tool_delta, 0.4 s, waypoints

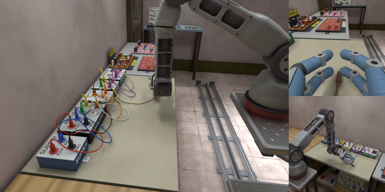R 84 447 961, 1 31 95, 100 0 -1, 12, tips 19 -14 147, 18 14 146, -18 14 147, -18 -14 146. Base. Camera 514, 1 49 87, 100 -2 0

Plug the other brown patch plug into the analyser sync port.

R463500505477500507500t500500500i500500500m500500500r500500500 B500500500
